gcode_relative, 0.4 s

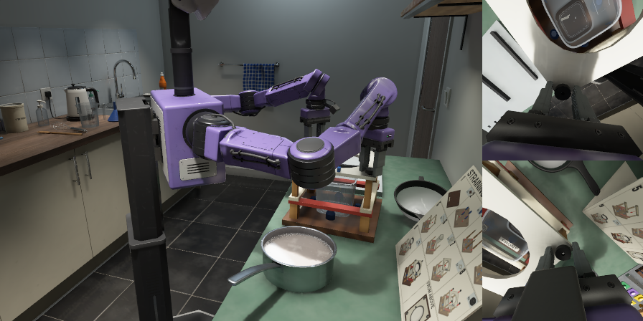R 501 -344 218, 0 0 -100, 18 -98 0, 38. L 496 -39 218, 0 0 -100, -100 -7 0, 38. Base. Camera -156 -1123 578, 31 89 -32, 94 -33 -2

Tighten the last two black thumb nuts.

T1 G91 G1 X0.4 Y-0.4 Z0.8 A-0.2 B-0.1 C44.9 S37.9
T2 G91 G1 X-0.1 Y0.6 Z0.0 A0.1 B0.0 C45.8 S38.1
